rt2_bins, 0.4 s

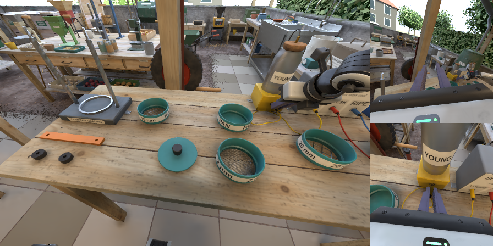R 598 -300 912, 63 -2 -77, -2 -100 1, 11. L 424 394 1247, 80 -59 -10, -51 -76 41, 30. Base. Camera 151 9 1216, 71 8 -70, 11 -99 0

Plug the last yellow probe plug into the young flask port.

0 145 128 128 128 128 128 255 128 128 128 128 128 128 195 128 128 128
